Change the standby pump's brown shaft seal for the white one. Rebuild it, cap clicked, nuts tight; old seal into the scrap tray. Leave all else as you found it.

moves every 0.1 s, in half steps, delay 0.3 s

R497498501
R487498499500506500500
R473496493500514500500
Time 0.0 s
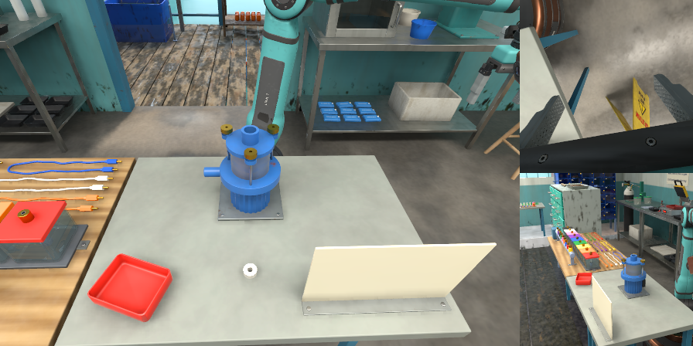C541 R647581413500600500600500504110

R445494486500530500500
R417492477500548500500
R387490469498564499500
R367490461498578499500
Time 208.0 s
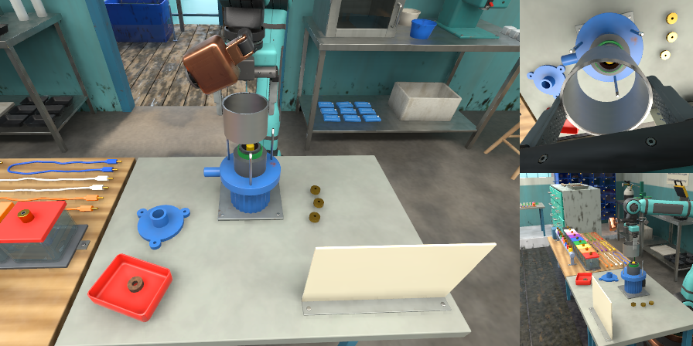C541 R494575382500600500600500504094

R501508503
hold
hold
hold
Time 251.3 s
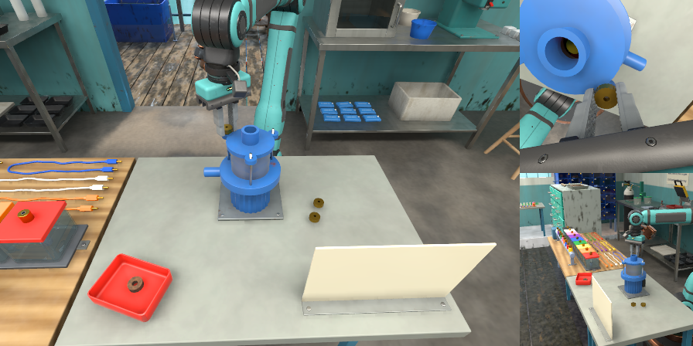C541 R482593392500600500418500443024

hold
hold
hold
hold
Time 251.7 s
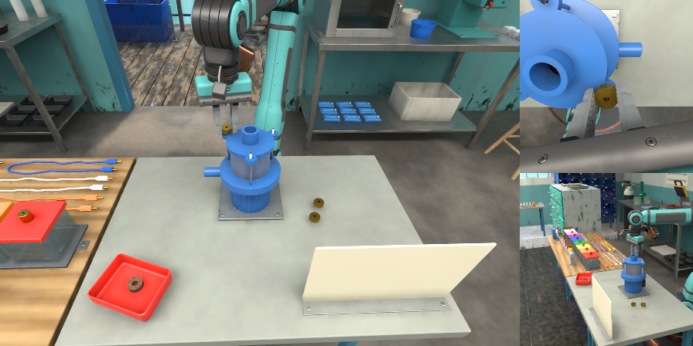C541 R482593392500600500403500475024

R499498502500498500515
hold
hold
R499496502500500500500
R499482502
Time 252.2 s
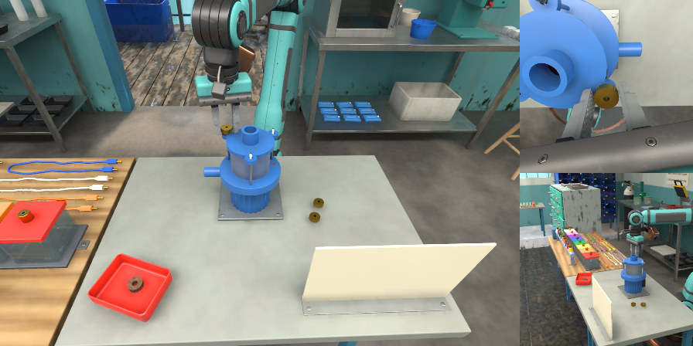C541 R482593392500600500403500475039

R501462503500498500500
R506438500500480500500
R518424499500458500500
R544428494500436500500
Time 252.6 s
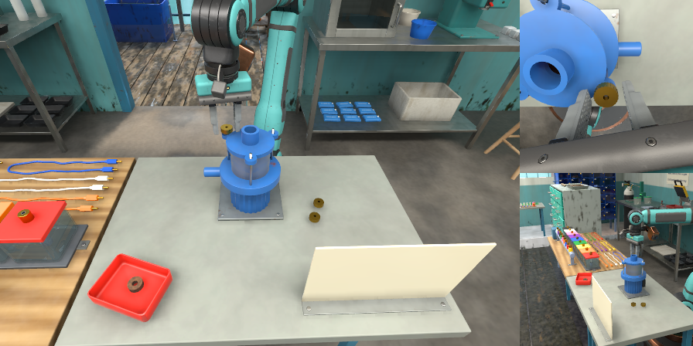C541 R482592392500600500403500475039

R572442488500420500500
R602466483500406500500
R621486478500396500500
R635506476500390500500
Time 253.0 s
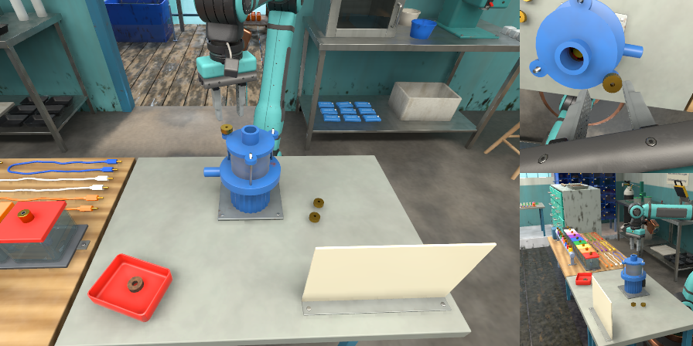C541 R485581391500600500411500453039

R642522476501386498500
R644540475501382498500
R647554474499376497500
R644570475499372497500
